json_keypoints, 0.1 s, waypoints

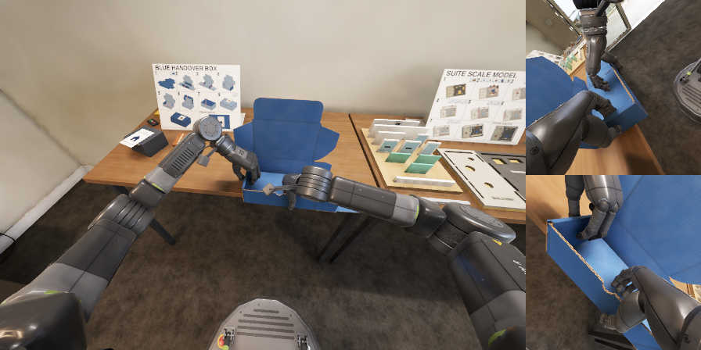R 470 -57 818, -3 0 -100, 98 19 -3, 54, tips 15 13 124, 20 85 125, 4 80 125, -12 74 122, -28 75 109. L 518 90 847, 0 -1 -100, 8 100 -1, 5, tips 16 -38 123, 23 -58 124, 6 -58 124, -10 -43 56, -22 -42 51. Base. Head 4 43. Camera 117 7 1326, 67 5 -74, 6 -100 0
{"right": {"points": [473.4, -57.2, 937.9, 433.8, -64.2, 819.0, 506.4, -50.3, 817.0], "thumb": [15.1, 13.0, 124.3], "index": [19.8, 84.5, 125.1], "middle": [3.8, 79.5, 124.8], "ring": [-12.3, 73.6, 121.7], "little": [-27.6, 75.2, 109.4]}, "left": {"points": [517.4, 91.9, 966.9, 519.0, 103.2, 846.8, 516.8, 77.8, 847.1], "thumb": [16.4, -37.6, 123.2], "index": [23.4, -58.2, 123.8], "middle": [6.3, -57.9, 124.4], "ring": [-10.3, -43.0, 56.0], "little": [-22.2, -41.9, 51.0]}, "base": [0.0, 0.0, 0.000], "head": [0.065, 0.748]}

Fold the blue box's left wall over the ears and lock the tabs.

{"right": {"points": [471.7, -57.3, 925.7, 435.2, -64.1, 807.8, 493.0, -52.7, 804.1], "thumb": [14.7, 14.5, 124.3], "index": [20.6, 76.9, 125.6], "middle": [4.0, 79.1, 124.9], "ring": [-12.4, 74.0, 121.6], "little": [-27.5, 75.1, 109.4]}, "left": {"points": [518.1, 87.6, 953.3, 519.0, 96.7, 833.3, 517.2, 76.8, 833.4], "thumb": [19.9, -71.8, 104.9], "index": [21.4, -44.7, 118.6], "middle": [5.2, -43.5, 117.0], "ring": [-10.4, -42.9, 56.1], "little": [-21.8, -42.0, 51.1]}, "base": [0.5, -0.2, -0.001], "head": [0.059, 0.740]}
